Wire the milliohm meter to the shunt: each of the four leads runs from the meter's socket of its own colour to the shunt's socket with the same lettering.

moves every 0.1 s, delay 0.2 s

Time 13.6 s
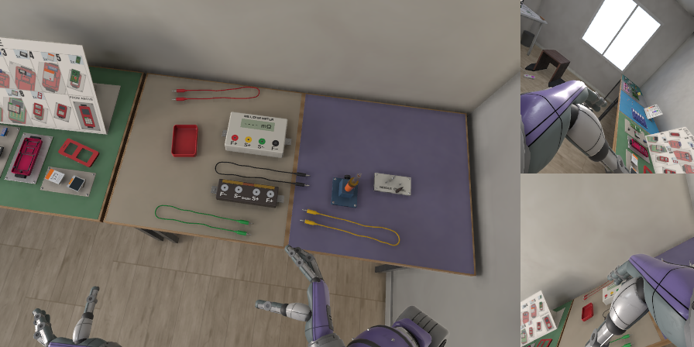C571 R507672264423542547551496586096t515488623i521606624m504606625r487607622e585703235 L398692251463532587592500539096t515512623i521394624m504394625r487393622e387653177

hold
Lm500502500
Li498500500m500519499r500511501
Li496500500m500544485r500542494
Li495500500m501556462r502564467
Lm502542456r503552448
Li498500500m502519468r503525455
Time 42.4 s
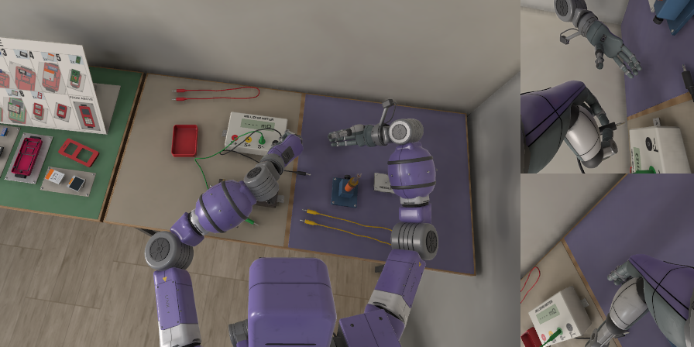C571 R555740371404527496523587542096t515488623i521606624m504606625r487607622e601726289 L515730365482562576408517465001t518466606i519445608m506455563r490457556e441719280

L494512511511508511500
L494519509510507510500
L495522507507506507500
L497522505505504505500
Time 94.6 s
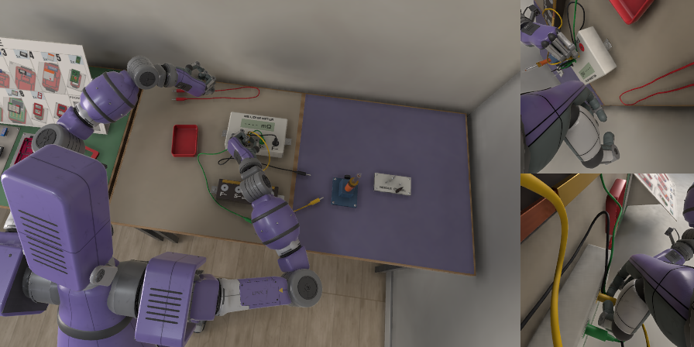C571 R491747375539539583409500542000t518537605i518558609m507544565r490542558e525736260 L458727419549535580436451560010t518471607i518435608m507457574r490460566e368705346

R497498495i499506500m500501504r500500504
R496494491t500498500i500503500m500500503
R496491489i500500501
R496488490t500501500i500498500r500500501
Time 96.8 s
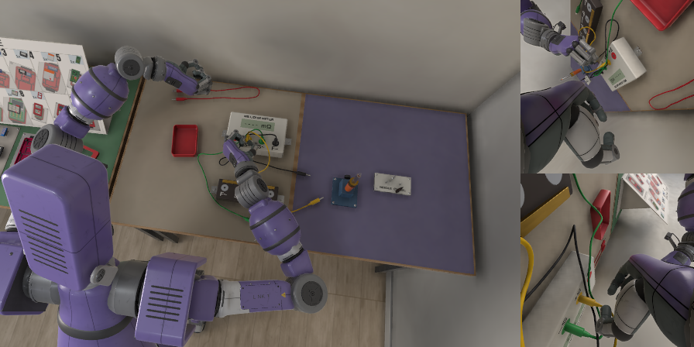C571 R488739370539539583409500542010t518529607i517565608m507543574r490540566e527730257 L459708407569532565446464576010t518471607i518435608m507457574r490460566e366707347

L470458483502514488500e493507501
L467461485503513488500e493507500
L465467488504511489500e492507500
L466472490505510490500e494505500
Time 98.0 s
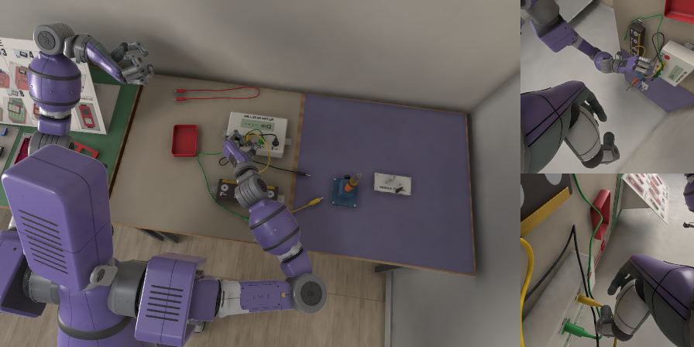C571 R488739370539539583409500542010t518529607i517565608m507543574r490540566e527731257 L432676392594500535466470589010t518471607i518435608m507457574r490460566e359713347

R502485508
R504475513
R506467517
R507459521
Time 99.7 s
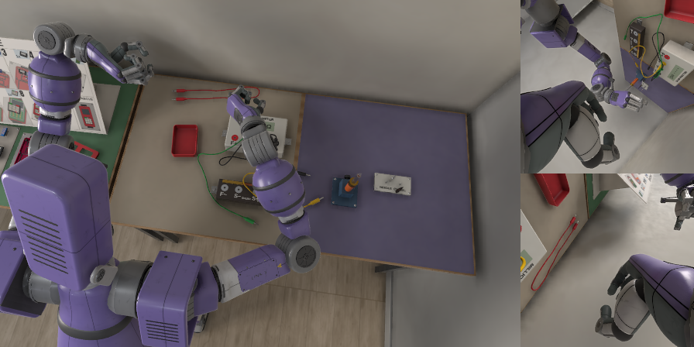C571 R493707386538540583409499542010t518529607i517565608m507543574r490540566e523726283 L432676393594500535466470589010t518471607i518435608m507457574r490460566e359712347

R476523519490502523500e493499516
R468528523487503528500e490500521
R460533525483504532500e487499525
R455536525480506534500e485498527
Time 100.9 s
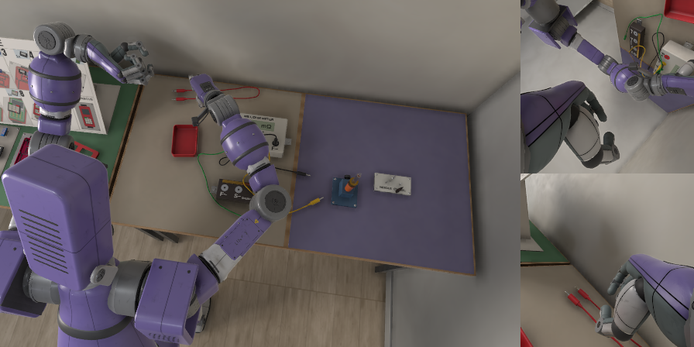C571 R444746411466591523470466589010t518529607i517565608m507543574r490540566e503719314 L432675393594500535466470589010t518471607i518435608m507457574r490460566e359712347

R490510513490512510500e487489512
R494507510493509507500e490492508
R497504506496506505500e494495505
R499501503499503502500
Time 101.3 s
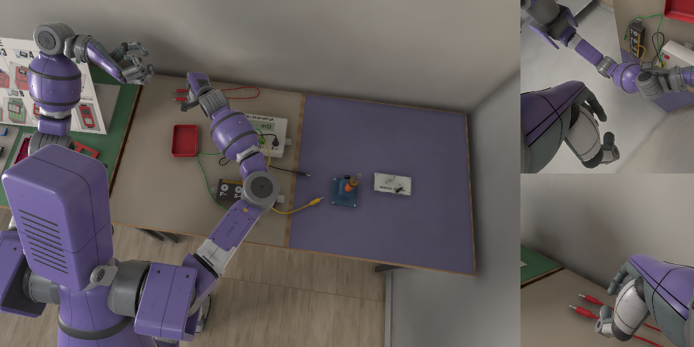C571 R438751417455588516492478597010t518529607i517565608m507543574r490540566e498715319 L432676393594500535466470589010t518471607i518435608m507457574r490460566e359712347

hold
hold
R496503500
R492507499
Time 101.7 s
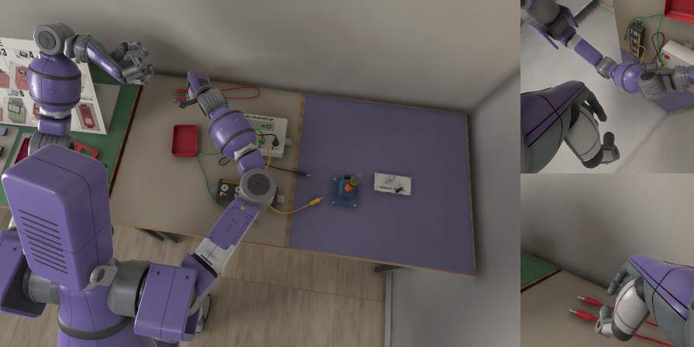C571 R438751417454587516495479598010t518529607i517565608m507543574r490540566e497714320 L432676393594500535466470589010t518471607i518435608m507457574r490460566e359712347

R486513499
R483517499
R484518499
R488517500
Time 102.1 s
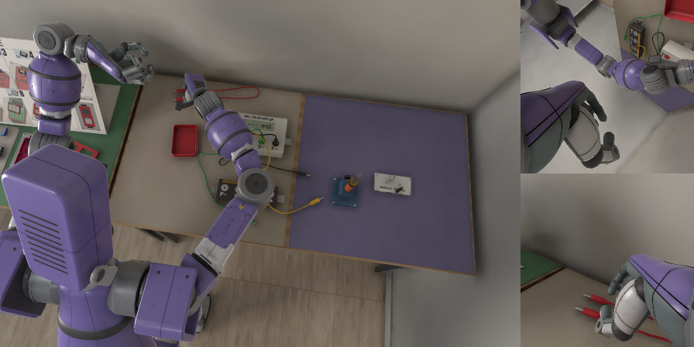C571 R433756417454587516495479598010t518529607i517565608m507543574r490540566e494716321 L432676393594500535466470589010t518471607i518435608m507457574r490460566e359712347

R493516500
R498513500
R501509500
R500507500
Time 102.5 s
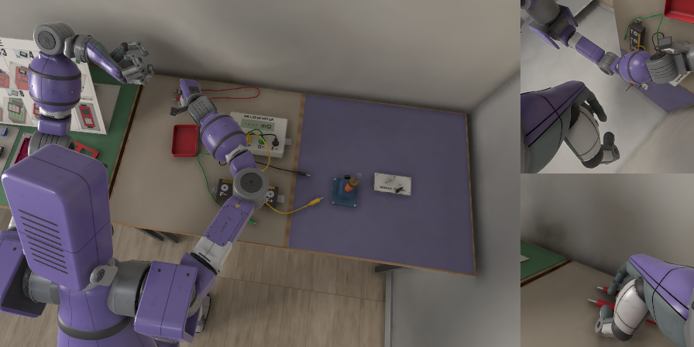C571 R429762417454587516495479598010t518529607i517565608m507543574r490540566e492719322 L432676393594500535466470589010t518471607i518435608m507457574r490460566e359712347

hold
hold
hold
R500504500t499504500i500495500
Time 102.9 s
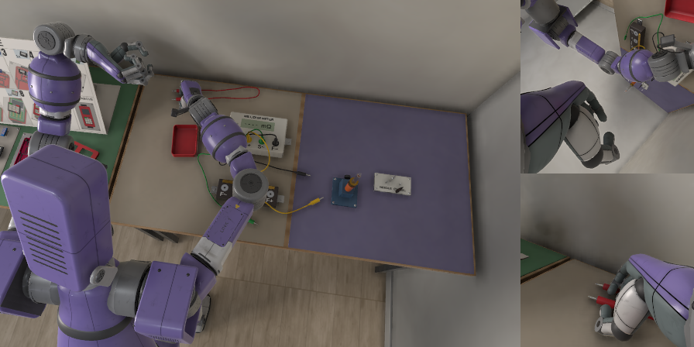C571 R430763417454587516495479598010t518530606i517565608m507543574r490540566e492720322 L432675392594500535466470589010t518471607i518435608m507457574r490460566e359712347

R500503500
R500502500i500495500
Ri501495500
R500502501t500503500i501495500
R500502500500500500500t500503500i501495500
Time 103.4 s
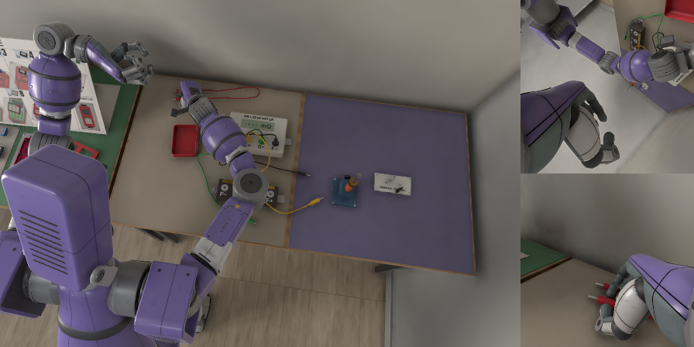C571 R429763417454587516495480598005t518532607i518560608m507543574r490540566e492720321 L432676392594500535466470589010t518471607i518435608m507457574r490460566e359712347

R500503496497500500500t499504500i500495500
R501504491493500500500i500500499e502494500
R501505490490500499500t499500499i500497498
R501505492489500499500t500502498i501494497m500500498r500500498
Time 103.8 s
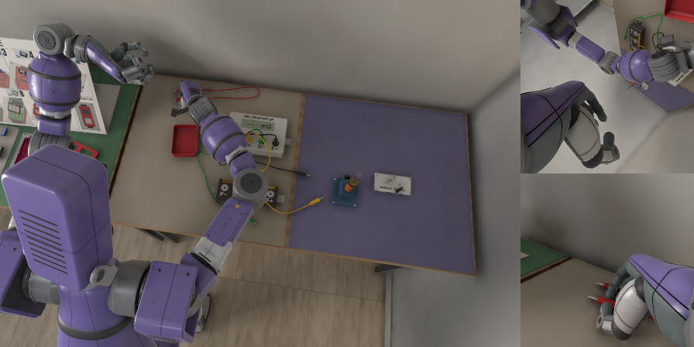C571 R429763416454587515495481598001t518534607i519556609m507543574r490540566e492720321 L432676393594500535466470589010t518471607i518435608m507457574r490460566e359712347

R501504494489500499500t501503498i502491496m500500497r500500497
R500504496491499499500t501505497m500500497
R500502497495499500500m500500497r500500497
R500499498498500500500t500505498m500500497r500500497
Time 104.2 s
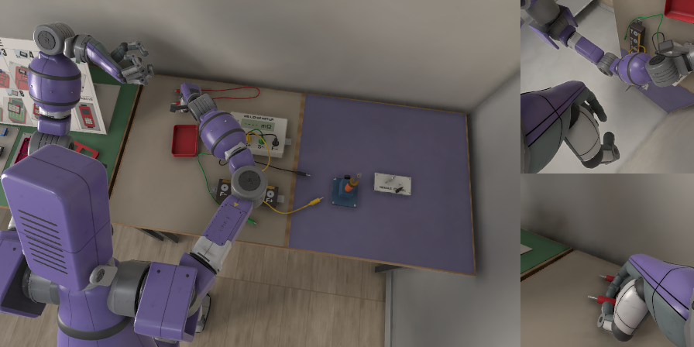C571 R430764413455589502495495600000t518535606i519556608m507543572r490540565e491717323 L432676393594500535466470589010t518471607i518435608m507457574r490460566e359712347

R500494498m500500497
R500489499m500500497r500500497
R500481500t500503498i500495497m500500497
R500477500t500501499i499497498m500500497r500501497
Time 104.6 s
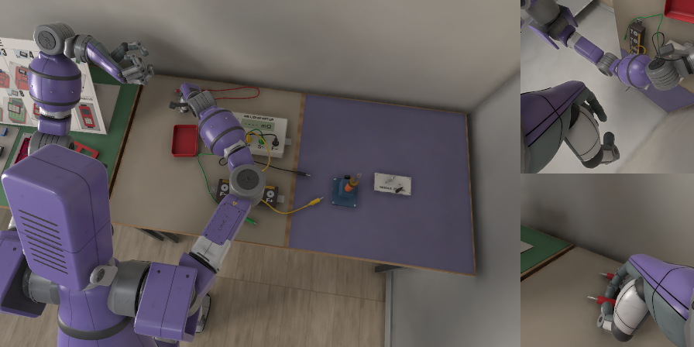C571 R430763412455589498495500600000t518534606i520556608m507543568r490540561e491716323 L432676393594500535466470589010t518471607i518435608m507457574r490460566e359712347

R500479500m500501498
R500485500r500501499
R500492500m500501500r500501500
R500498500
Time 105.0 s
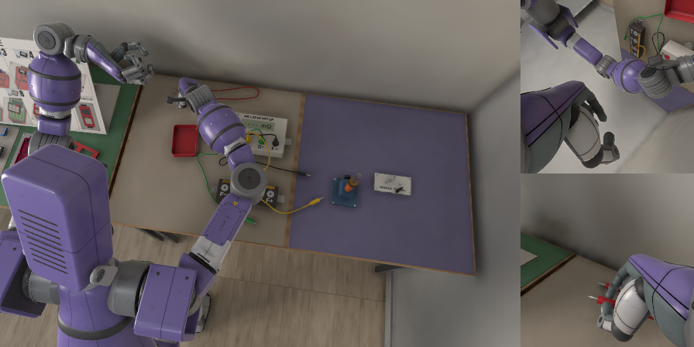C571 R430755412455589498495500600001t518534606i519556608m507544565r490541558e491713323 L432675392594500535466470589010t518471607i518435608m507457574r490460566e359712347

hold
hold
R502498498501499498500t500502499i501495498m500500501r500500501
R505495496503497495500t500505497i501493496e506491497
R509491493506495492500t501506497i502492496m500500499r500500499
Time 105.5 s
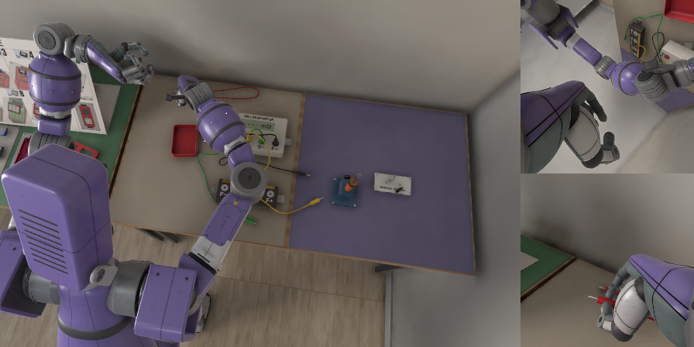C571 R430753412455589498495500600001t518534606i519556608m507545565r490542558e491712323 L432676393594500535466470589010t518471607i518435608m507457574r490460566e359712347

R512488490507494489500t501508496i502491495m500500498r500501498
R514486488508493487500
R515486487509492486500m500500498
R515487487509491486500r500500499
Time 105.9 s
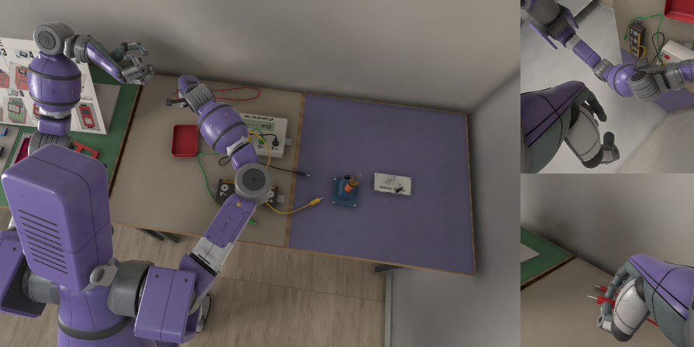C571 R434750409465594502488493599001t518534606i519555608m507545565r490542557e495708321 L432676393594500535466470589010t518471607i518435608m507457574r490460566e359712347

R515488487509491486500
R515488487509492486500
R515490486509492486500
R515491486509492486500
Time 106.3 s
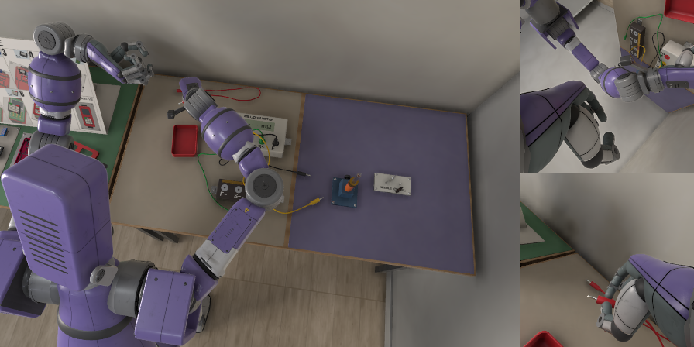C571 R441744404484598513474483595001t518534606i519555608m507545563r490543556e502703316 L432676393594500535466470589010t518471607i518435608m507457574r490460566e359712347

R515491487509492486500
R515491487509492486500
R516492487508492486500e514493484
R516493487508492486500e513493484
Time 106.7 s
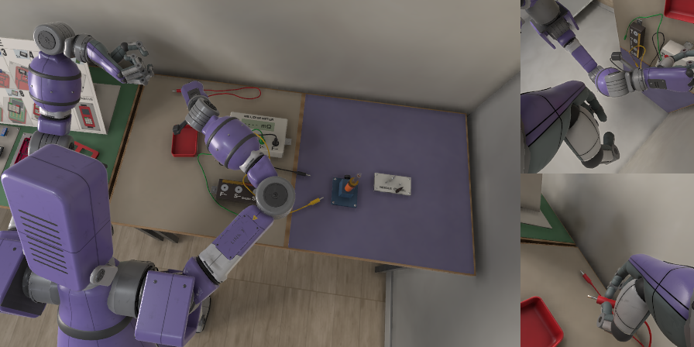C571 R448740399502597526459477588001t518534606i519555608m507545563r490543556e509700310 L432676393594500535466470589010t518471607i518435608m507457574r490460566e359712347

R515493487509492487500e513496483
R515492486509492487500e513495481
R516493486509492486500e513498481
R516493487509492486500
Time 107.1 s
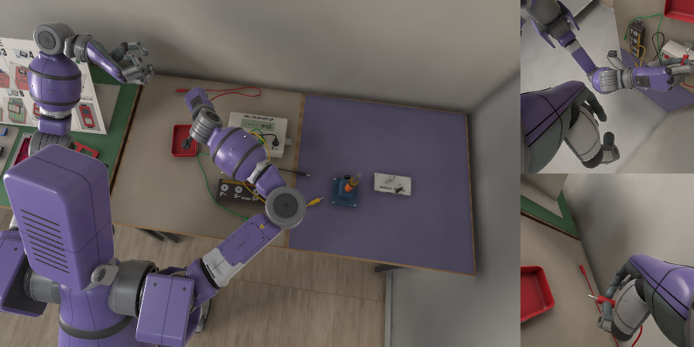C571 R456736394518590540444476579001t518534606i519555608m507545563r490543556e515698303 L432675393594500535466470589010t518471607i518435608m507457574r490460566e359713347

R516494486509492486500
R516492487509492486500
R516493486509492486500
R516494487509492486500
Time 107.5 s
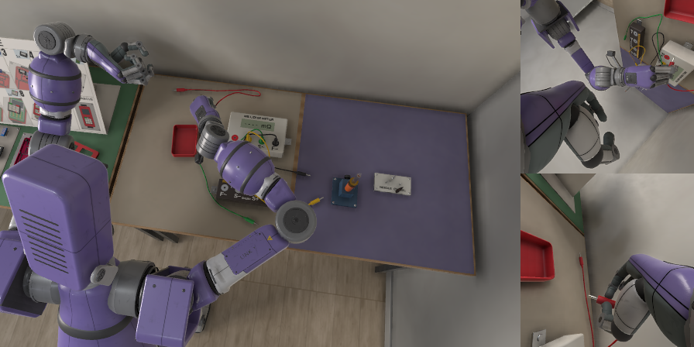C571 R463733388529578555430479568001t518534606i519555608m507545563r490543556e520698294 L432676393594500535466470589010t518471607i518435608m507457574r490460566e359712347

R517495487509492486500
R517498487509492486500
R517502487509492486500
R516512488508492487500
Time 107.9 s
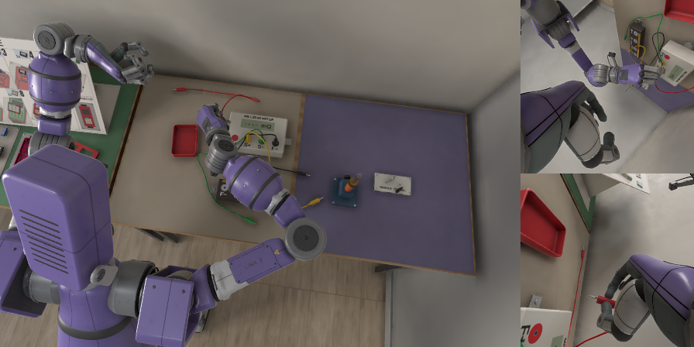C571 R471729383537560571417487555001t518534606i519555608m507545563r490543556e526700281 L432676393594500535466470589010t518471607i518435608m507457574r490460566e359712347

R516520489508493488500
R512524491507495490500
R508524494504496493500
R504519497502498497500
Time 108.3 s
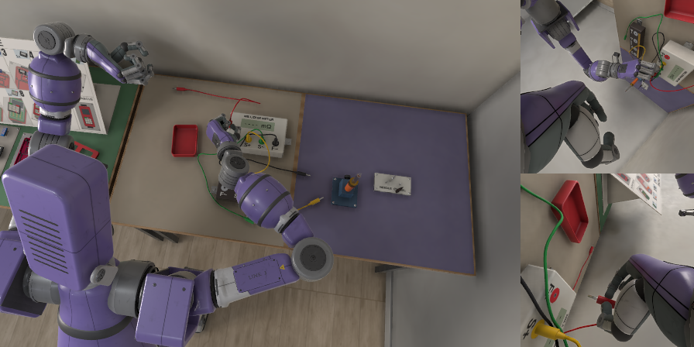C571 R477733378539545580411496545001t518534606i519555608m507545563r490543556e529704273 L432676393594500535466470589010t518471607i518435608m507457574r490460566e359713347

R502512499
R500505499500500500500
hold
hold
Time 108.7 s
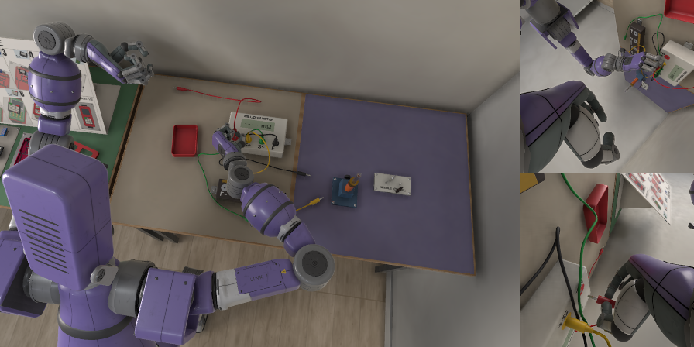C571 R480741377539539584409500542001t518534606i519555608m507545563r490543556e530707270 L432676393594500535466470589010t518471607i518435608m507457574r490460566e359712347

hold
hold
R498502501
R497503501501500501500
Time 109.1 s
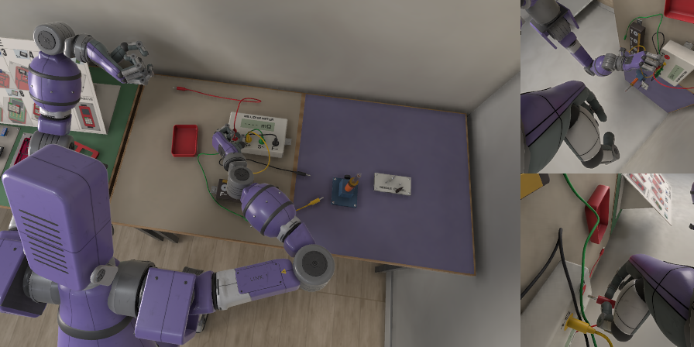C571 R480741377539539584409500542001t518534606i519555608m507545563r490543556e530707270 L432676393594500535466470589010t518471607i518435608m507457574r490460566e359712347

R498504500
R499503500
R500502500
R500503500
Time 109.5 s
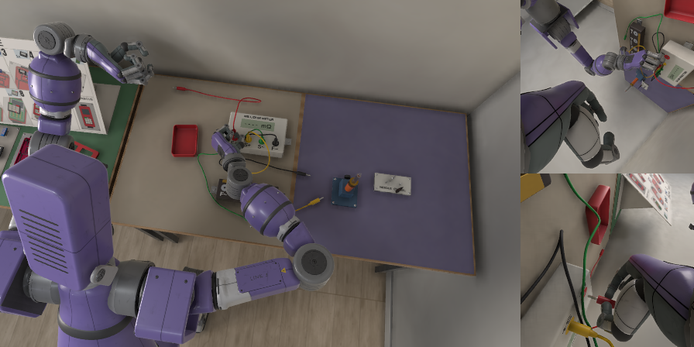C571 R479742377538539584409499542001t518534606i519555608m507545563r490543556e529708271 L432676393594500535466470589010t518471607i518435608m507457574r490460566e359713347

R500504500
R500504500
R500505500
R500505500
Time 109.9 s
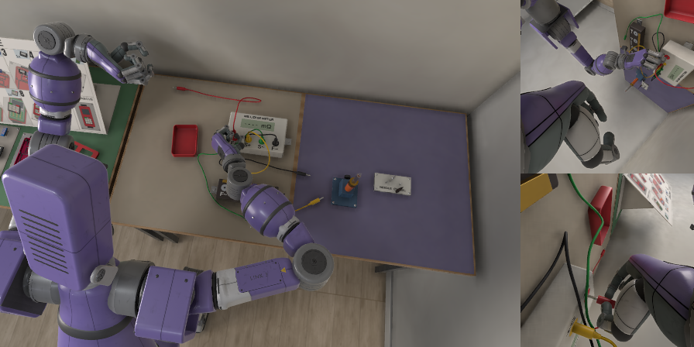C571 R479743377538539584409499542001t518534606i519555608m507545563r490543556e529709271 L432676393594500535466470589010t518471607i518435608m507457574r490460566e359712347

hold
Rt501507497i501491494
hold
hold
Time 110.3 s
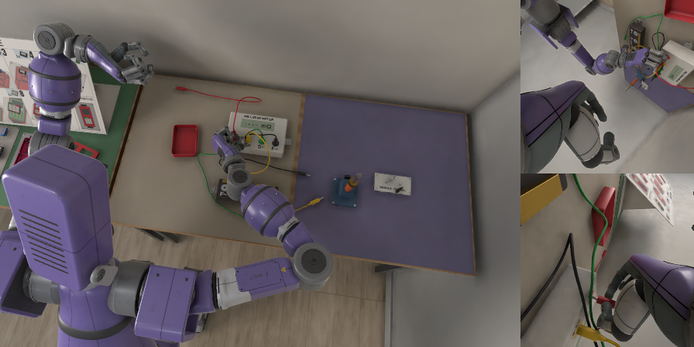C571 R479745377538539584409499542001t518534606i519555608m507545563r490543556e529709271 L432676392594500535466470589010t518471607i518435608m507457574r490460566e359712347

R500501500i502491495
hold
Rt501509496i502489494
R500503500
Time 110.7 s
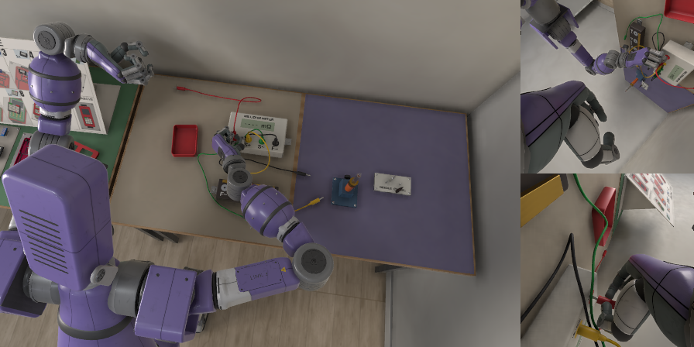C571 R479745377538539584409499542001t518534606i519555608m507545563r490543556e529709271 L432676392594500535466470589010t518471607i518435608m507457574r490460566e359713347

R500505500i501490493e500498501
R501507499t502511495i500487491
R502507499t503513493i499486489
R502508499t503515492i500484488
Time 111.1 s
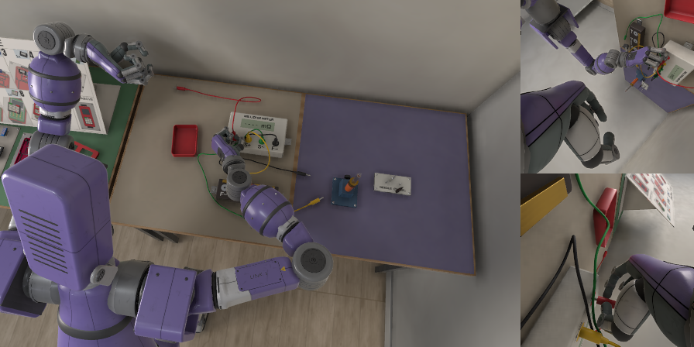C571 R478746377538539584409499542001t518534607i523555609m507545563r490543556e529709271 L432676393594500535466470589010t518471607i518435608m507457574r490460566e359712347

R501507500t503517490
Rt504519489i504482487
R501504500t503520488i504481487
hold
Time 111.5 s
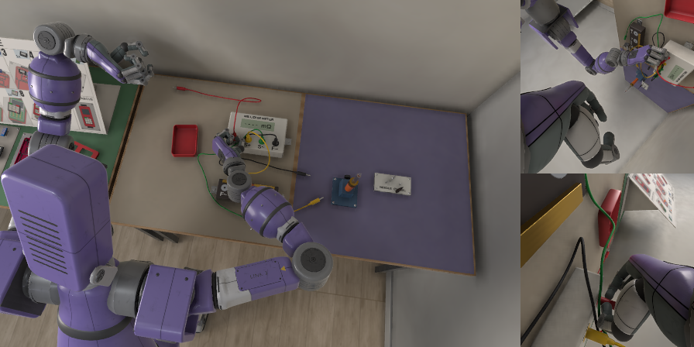C571 R479748376538539584409499542001t518534607i519555608m507545563r490543556e529710271 L432676392594500535466470589010t518471607i518435608m507457574r490460566e359712347

hold
Rt503520488
Rt502515492i503487491m500500503r500499502
Rt501505497i501499497m500498507r500498506
Rt500497501i499507499m499500508r500498506
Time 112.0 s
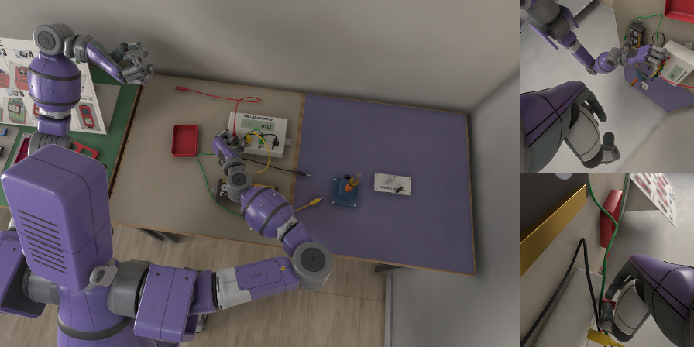C571 R479748376538539584409499542001t517534607i519555609m507545563r490543556e529710272 L432675392594500535466470589010t518471607i518435608m507457574r490460566e359712347

Rt501496501i499509499m499500505r500499506
Rt501495502i499509500m500500503r500499505
Rt501496499i500504500m500500502
Rm500500502
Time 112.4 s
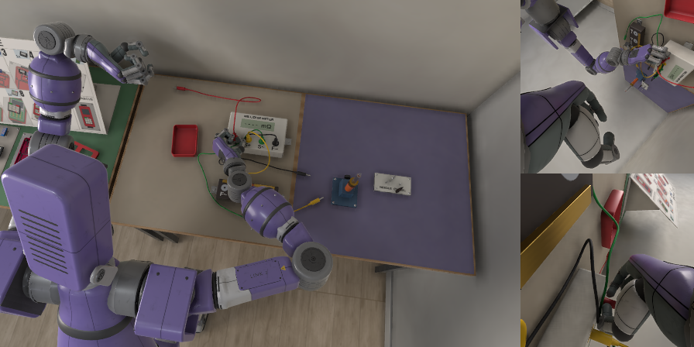C571 R479749376538539584409499542008t517531608i518563608m506544571r490540564e529710272 L432676393594500535466470589010t518471607i518435608m507457574r490460566e359712347

Ri500499500m500500503
R500499500
R500498500
R501492500t501500500
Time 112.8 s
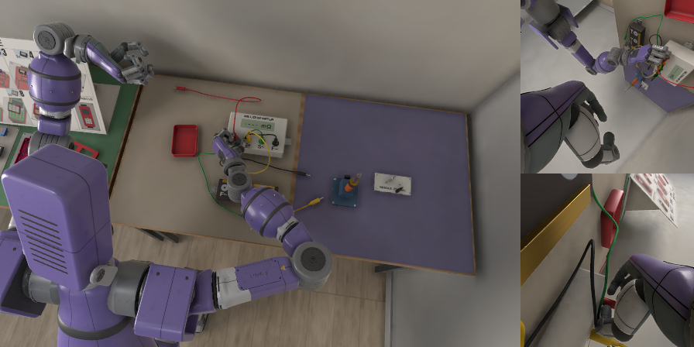C571 R479749376538539584409499542010t518529606i518564608m506543574r490540566e529710272 L432676393594500535466470589010t518471607i518435608m507457574r490460566e359712347

R502486501t500501500
R502483501
R502485501
R501490500
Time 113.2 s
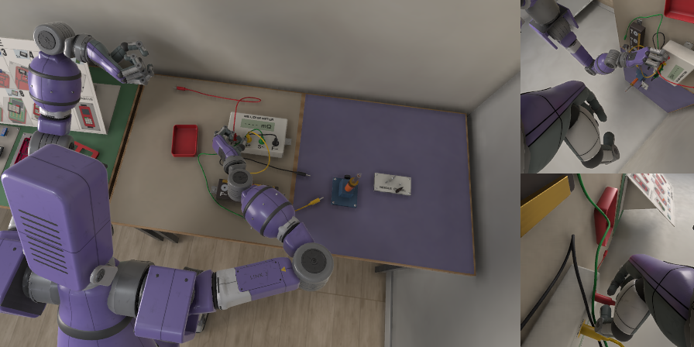C571 R479744377538539584409499542009t518530606i518564608m506543574r490540566e529708271 L432676393594500535466470589010t518471607i518435608m507457574r490460566e359712347

Rt500501500
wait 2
Rt499504500i500495500
hold
Rt500504500
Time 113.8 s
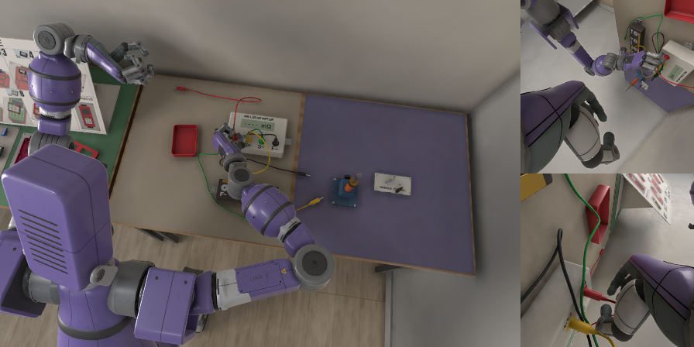C571 R480741377538539584409499542008t518530606i518564608m506543574r490540566e530707270 L432676393594500535466470589010t518471607i518435608m507457574r490460566e359712347

Ri500495500
Ri500495500
Rt500502500i501495500
Rt500502500i501495500
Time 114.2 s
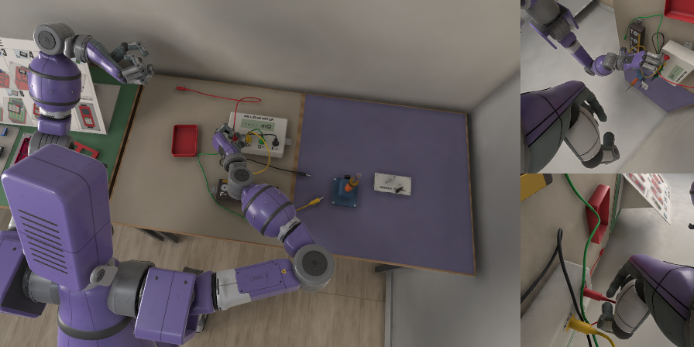C571 R480741377538539584409499542001t518535606i518558608m506543574r490540566e530707270 L432676393594500535466470589010t518471607i518435608m507457574r490460566e359712347

Rt500503500i500500499
Rt500503500i500501499
Rt500503500
R501501500t500504500
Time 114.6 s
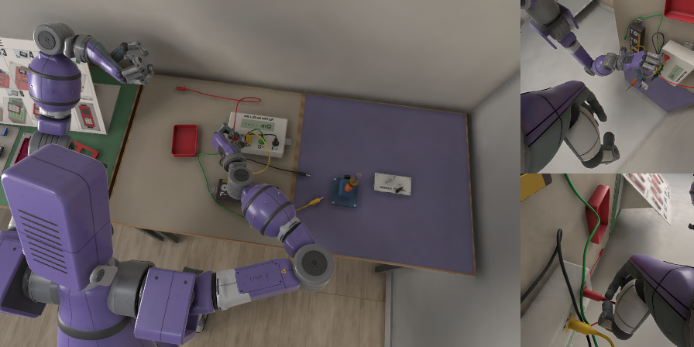C571 R480741377538539584409499542000t518537606i519555608m506543574r490540566e530707270 L432676393594500535466470589010t518471607i518435608m507457574r490460566e359712347

R501503500t500504500
R500506500t500499500
R500507500t501503498i501496498m500500499r500500499
R500507500i500495498m500500497r500501498
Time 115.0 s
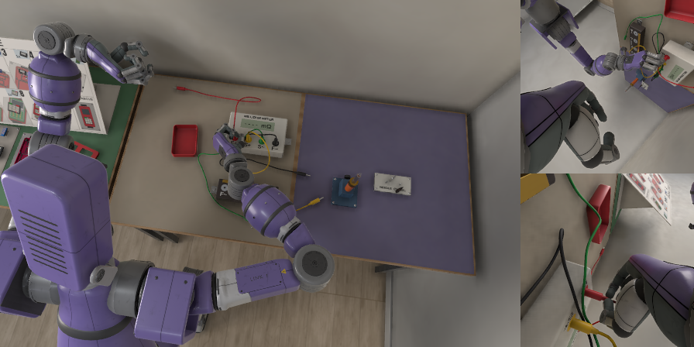C571 R480742377538539584409499542000t517541606i519557608m506543574r490540566e530708270 L432675392594500535466470589010t518471607i518435608m507457574r490460566e359712347

R501507500t501505497i501494498r500500497
R501509499m500500497r500500497
R501512499t501506497i501493497m500500497r500500497
R501513499t502507496m500500497
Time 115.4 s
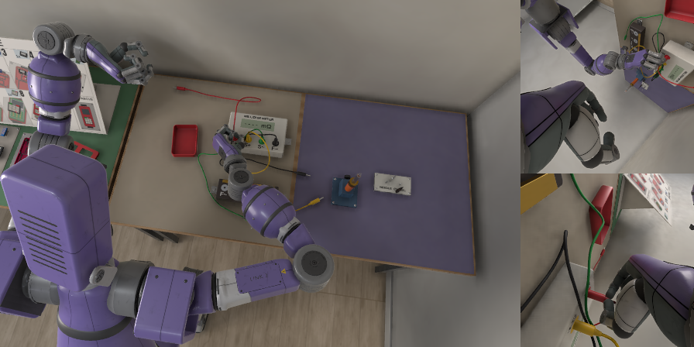C571 R480743377538538584409498542000t517540606i519556607m506544572r490540563e530708270 L431675392594500535466470589010t518471607i518435608m507457574r490460566e359712347

Ri502492496m500500497r500501498
hold
Rt502508495i502491495m500500497r500501498
hold
Rt502510494i502490495m500501498r500501498
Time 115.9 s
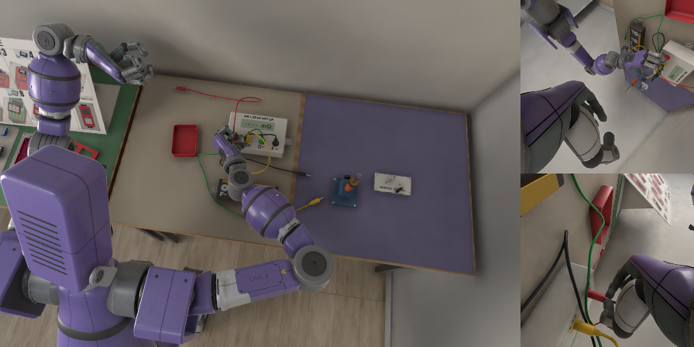C571 R480743376538537585409498542000t517540606i519557607m507544567r490541560e530709270 L431675392594500535466470589010t518471607i518435608m507457574r490460566e359712347

hold
R501510500t502509495i501491495
R501506499t500502497i499497497m500499503r500499503
R501503499t500494500i498504500m500499507r500499505
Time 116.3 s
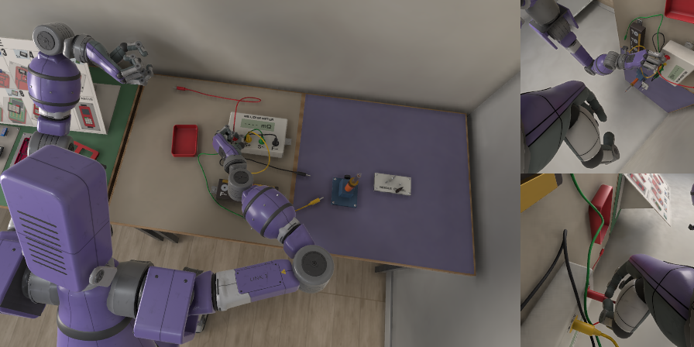C571 R480743377538537585409498542000t518540606i521557608m507544565r490542558e530709270 L431675392594500535466470589010t518471607i518435608m507457574r490460566e359712347

R500501500t501490501i499507500m500498505r500499506
Rt501489503i499507501m500498504r500499505
Rt500494501i499505501m500500502
Rt500499500m500500502
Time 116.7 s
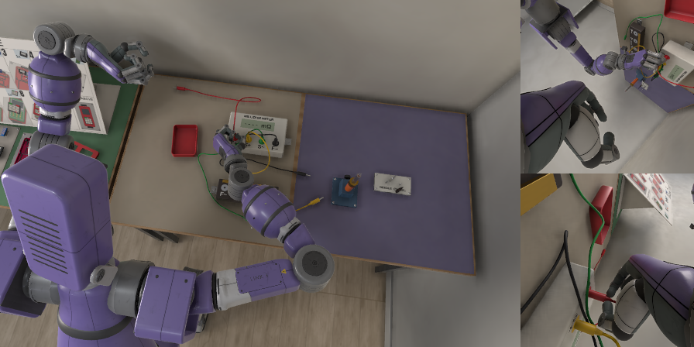C571 R480743376538539584409499542006t518532607i518562607m507542571r490541564e530708270 L432675392594500535466470589010t518471607i518435608m507457574r490460566e359712347

R500499501i500499500m500502502r500500501
R500498501i500499500
R500497501
hold
